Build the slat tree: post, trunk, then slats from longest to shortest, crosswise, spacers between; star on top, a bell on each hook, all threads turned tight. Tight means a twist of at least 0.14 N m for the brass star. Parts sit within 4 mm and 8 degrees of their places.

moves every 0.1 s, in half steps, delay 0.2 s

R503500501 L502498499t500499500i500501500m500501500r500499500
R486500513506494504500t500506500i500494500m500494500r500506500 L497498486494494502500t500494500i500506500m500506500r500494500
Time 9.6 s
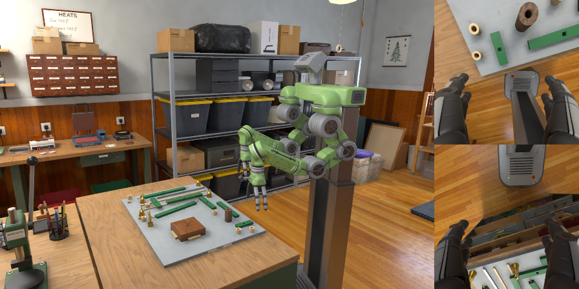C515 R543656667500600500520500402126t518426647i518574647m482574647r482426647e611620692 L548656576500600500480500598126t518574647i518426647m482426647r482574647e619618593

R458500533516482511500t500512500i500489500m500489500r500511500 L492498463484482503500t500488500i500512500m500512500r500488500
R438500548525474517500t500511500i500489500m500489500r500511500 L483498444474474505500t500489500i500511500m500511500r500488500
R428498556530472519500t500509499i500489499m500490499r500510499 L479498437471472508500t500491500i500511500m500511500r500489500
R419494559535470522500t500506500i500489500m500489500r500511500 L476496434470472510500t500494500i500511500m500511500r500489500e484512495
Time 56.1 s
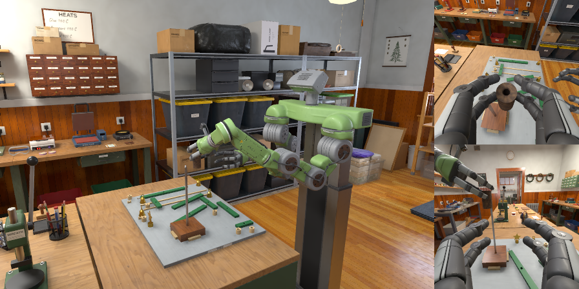C515 R506611595414500450450500586060t518462647i518538646m482538647r482462647e601654677 L476587558447555565577499563023t518519646i518481646m482478647r482522647e570591544

L461490479501484502500
L479518488501490502500m500519494r500481494
L494526496m500519493
L502514499m500520493r500480493
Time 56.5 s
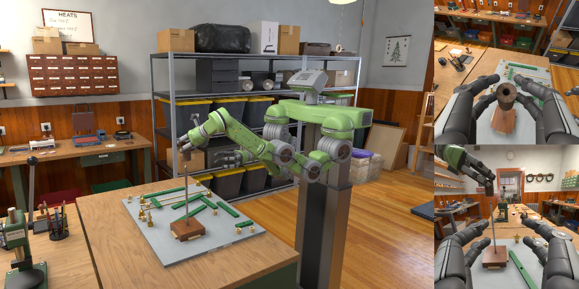C515 R506611595414500450450500586060t518462647i518538646m482538647r482462647e601654676 L467582554442555560571499570023t518519646i518481646m482478647r482522647e566585542

hold
Lr500479493
Lm500521492
L502500499
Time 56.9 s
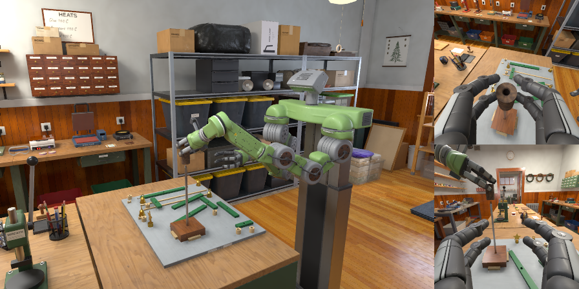C515 R506611595414500450450500586060t518462647i518538646m482538647r482462647e601654676 L467585554441555559571500571023t518519646i518481646m482478647r482522647e566589542

L501504497498498501500m500522492r500478492
L501506497
L503508501m500523492
L504508501
L504508501m500524491r500477491
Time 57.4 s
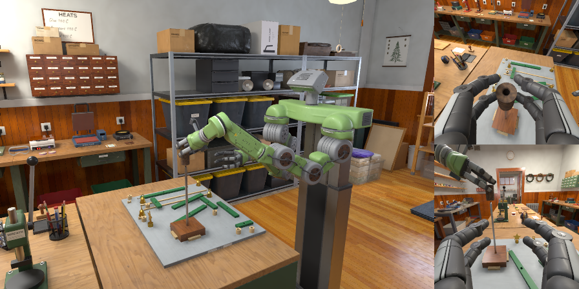C515 R506611595414500450450500586060t518462647i518538646m482538647r482462647e601654676 L466586553440555558570501572023t518519646i518481646m482478647r482522647e566589543

L503508501
L503510501r500476491
L503510501m500525491
L504510499m500525490
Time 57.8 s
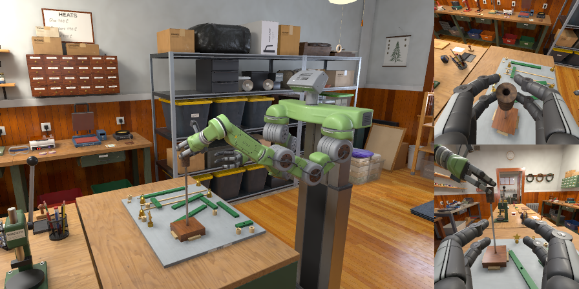C515 R506611595414500450450500586060t518462647i518538646m482538647r482462647e601654676 L467589553440555558570501572023t518519646i518481646m482478647r482522647e567592543

Lm500526490r500475490
hold
L503500501r500474490
L503500501m500527489
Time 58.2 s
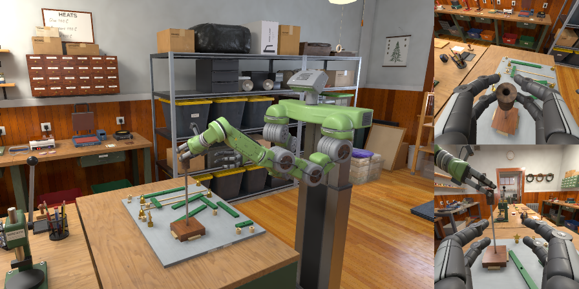C515 R506611595414500450450500586060t518462647i518538646m482538647r482462647e601654676 L467590553440555558570501572023t518519646i518481646m482478647r482522647e567593543

hold
Lr500473489
L503512501m500528489
L503536501
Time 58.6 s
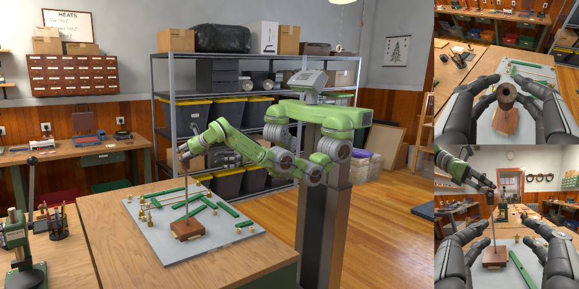C515 R506611595414500450450500586060t518462647i518538646m482538647r482462647e601654676 L467591553440555558570501572023t518519646i518481646m482478647r482522647e567593543

L503558501m500528488r500472488
L503574501
L503580501m500529488
L504580501r500471488
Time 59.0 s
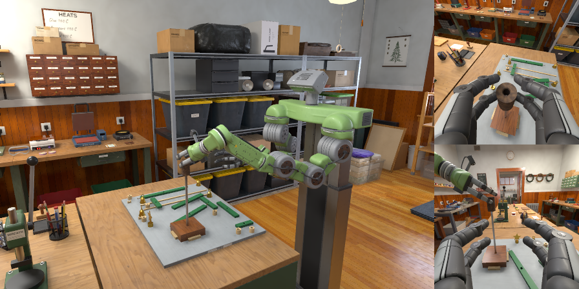C515 R506611595414500450450500586060t518462647i518538646m482538647r482462647e601654676 L466602553440555558570501572023t518519646i518481646m482478647r482522647e568601544

L504580501m500529487
L503580501m500526489r500474489
L503582501i500501500m500510497r500490497
L502582499t500496499i500506498
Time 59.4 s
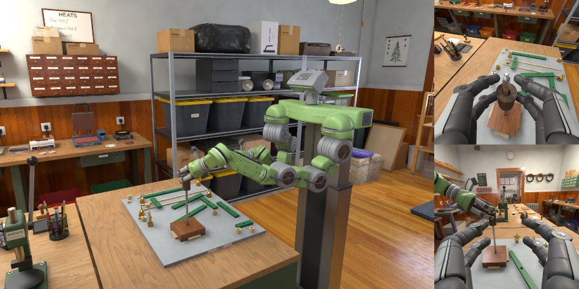C515 R506611595414500450450500586060t518462647i518538646m482538647r482462647e601654676 L467618553440555558570501572023t518519646i518481646m482478647r482522647e570610544

L502582499t500491497i500513496m500516495r500484495e510548503
Re502496499 L503580501t500487495i500519493m500523491r500477491e508548504
L503580501i500514494
L503580501m500523491
